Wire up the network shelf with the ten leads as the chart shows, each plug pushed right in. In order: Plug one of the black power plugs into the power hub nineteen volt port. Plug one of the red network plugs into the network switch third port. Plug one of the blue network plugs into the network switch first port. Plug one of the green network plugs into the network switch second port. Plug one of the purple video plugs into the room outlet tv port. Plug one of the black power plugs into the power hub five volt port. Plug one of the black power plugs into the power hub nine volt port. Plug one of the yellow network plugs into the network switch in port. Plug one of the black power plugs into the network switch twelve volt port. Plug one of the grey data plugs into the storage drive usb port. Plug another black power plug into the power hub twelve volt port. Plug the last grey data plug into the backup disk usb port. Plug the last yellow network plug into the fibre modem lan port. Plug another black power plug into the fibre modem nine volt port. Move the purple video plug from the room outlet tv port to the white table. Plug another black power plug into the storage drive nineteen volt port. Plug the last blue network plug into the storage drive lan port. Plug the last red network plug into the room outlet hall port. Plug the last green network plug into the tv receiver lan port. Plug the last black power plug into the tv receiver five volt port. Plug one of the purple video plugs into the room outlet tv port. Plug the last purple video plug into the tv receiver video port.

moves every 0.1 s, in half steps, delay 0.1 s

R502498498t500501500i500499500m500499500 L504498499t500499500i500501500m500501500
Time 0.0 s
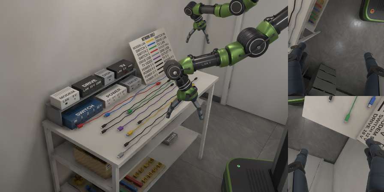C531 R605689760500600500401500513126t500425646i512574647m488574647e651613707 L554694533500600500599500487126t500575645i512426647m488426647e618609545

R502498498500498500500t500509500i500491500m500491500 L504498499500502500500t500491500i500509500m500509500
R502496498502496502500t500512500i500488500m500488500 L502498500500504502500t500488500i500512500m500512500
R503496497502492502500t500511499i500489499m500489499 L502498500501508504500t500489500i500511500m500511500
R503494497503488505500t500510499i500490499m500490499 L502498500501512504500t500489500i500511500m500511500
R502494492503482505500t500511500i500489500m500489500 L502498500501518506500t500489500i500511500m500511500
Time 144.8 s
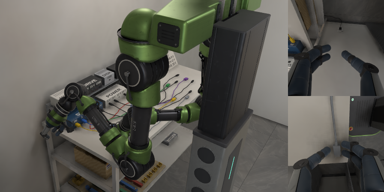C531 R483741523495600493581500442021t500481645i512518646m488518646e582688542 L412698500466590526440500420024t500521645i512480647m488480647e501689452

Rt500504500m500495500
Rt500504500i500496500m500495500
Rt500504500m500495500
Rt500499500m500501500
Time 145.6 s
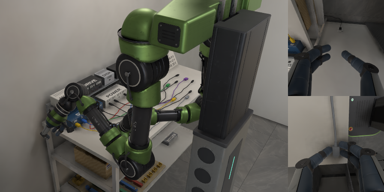C531 R483741523496600493581500442015t500482645i512514646m488515646e582688542 L413698500466590526440500420024t500521645i512480647m488480647e501689452

R500506502
Ri500496500
Ri500495500
hold
Rt500502500i500498500m500498500
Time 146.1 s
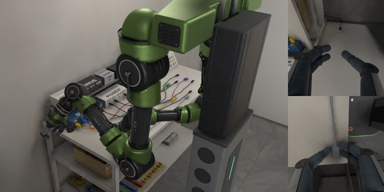C531 R483741523496600493581499442015t500482645i512514646m488515646e582688542 L413698500466590526440500420024t500521645i512480647m488480647e501689452

Rt500509497i500494498m500494498
Rt500515494i500490496m500489496
R502504500t500516493i500488495m500488495
R502488500500502500500i500488496m500487495
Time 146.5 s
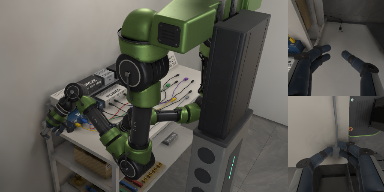C531 R483741523496600493581500442010t500486644i512512645m488514646e582688542 L413698500466590526440500420024t500521645i512480647m488480647e501689452

R501470504500506500500m500488495
R495442521500514502500
R489422547500526502500t500511495i500491496m500490496
R482424588498542500500t500509497i500493497m500491497
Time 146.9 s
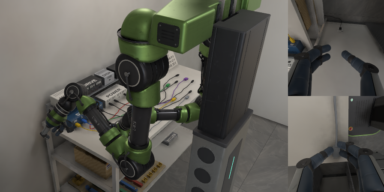C531 R482737525495600493579500438009t500486644i512511646m488514646e581688542 L412698500466590526440500420024t500521645i512480647m488480647e501689452

R473436625498554500500
R467450653498564500500t500510496i500491497m500490497
R465456664498568500500t500513495i500490496m500488496
R463458670498568500500t500514494i500488495m500487495
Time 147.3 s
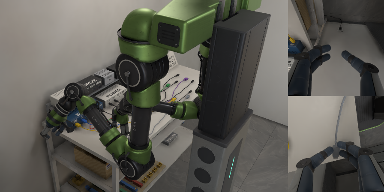C531 R478727543493600493558498419009t500486644i512511646m488514646e575689538 L412698500466590526440500420024t500521645i512480647m488480647e501689452

R465458672498568500500
R465458672500568498500t500514494
R465458672500570498500
R462458674500570498500
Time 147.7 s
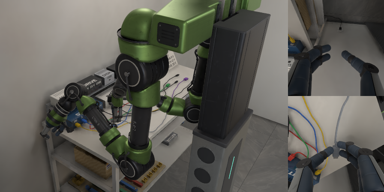C531 R472721566492599494529496405009t500486644i512511646m488514646e564689539 L412698500466590526440500420024t500521645i512480647m488480647e501689452

R462458674500570500500
R462458674498570500500
R465458672498570500500
R463456672498570500500
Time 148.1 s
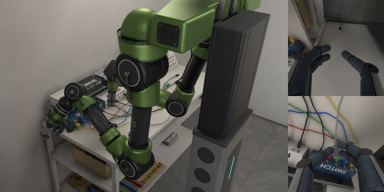C531 R465714597490599496488495401009t500486644i512511646m488514646e541684551 L412698500466590526440500420024t500521645i512480647m488480647e501689452

R462460666500566498500
R458478640500554498500
R457498609500540500500
R461512571502524500500
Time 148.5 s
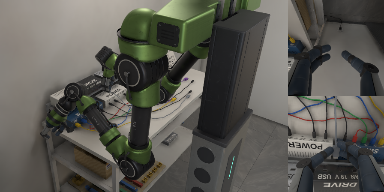C531 R458710621490600498455494411009t500486644i512511646m488514646e526674565 L412698500466590526440500420024t500521645i512480647m488480647e501689452

R470514542
R483510519502506500500
R492504508t500512495i500490496m500489495
Rt500509496i500492497m500491496
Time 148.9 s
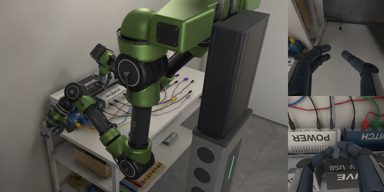C531 R453712629490600499448494415009t500486644i512511646m488514646e521670568 L412698500466590526440500420024t500521645i512480647m488480647e501689451

hold
Rm500491497
hold
R500498498500498500500
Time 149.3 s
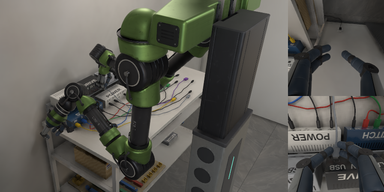C531 R453712629490599499448494415009t500486644i512511646m488514646e521670568 L413698500466590526440500420024t500521645i512480647m488480647e501689452

R498498502494494499500
R493498505488488499500
R490498508488490499500
R488500508
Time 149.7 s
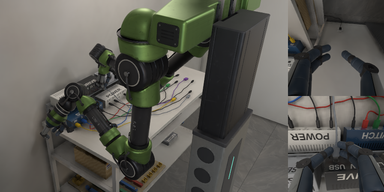C531 R452712629491599496451491413009t500486644i512511646m488514646e520668570 L412698500466590526440500420024t500521645i512480647m488480647e501689452

R488500508
R488498508
R490498508
R490498508t500510496m500490496
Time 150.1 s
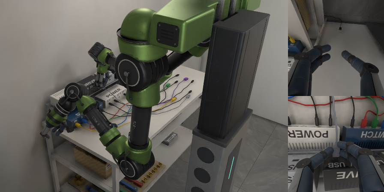C531 R450712630491599493453489413009t500486644i512511646m488514647e518666572 L413698500466590526440500420024t500521645i512480647m488480647e501689452

R488498509t500512496i500490496m500488496
R485498511t500513495i500489495m500487495
R483498512t500514494i500488495
R480498514
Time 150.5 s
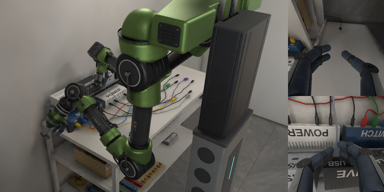C531 R449712631491599492453489413009t500487644i512511646m488514647e517665573 L413698500466590526440500420024t500521645i512480647m488480647e501689452

R478498515
R480498514
R478498517
R498502502500500500500
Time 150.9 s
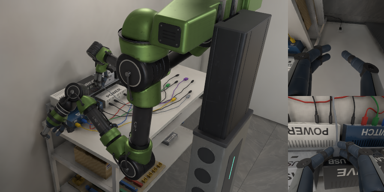C531 R448712632492599492453489413009t500487644i512511646m488514647e515663574 L413698500466590526440500420024t500521645i512480647m488480647e501689452

R498500500502500502500
hold
hold
hold
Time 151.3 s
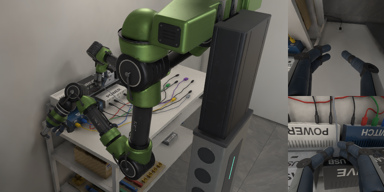C531 R448712632492599492453489412009t500487644i512511646m488514647e516664573 L413698500466590526440500420024t500521645i512480647m488480647e501689452

hold
R496498501 L502500500500502500500i500501500m500501500
R496498501502500502500t500511495i500491496m500489495 L510500502496512499500t500497499i500503499m500503499
R498498500t500502499i500499499m500496498 L525502508492526498500t500491497i500508498m500508498
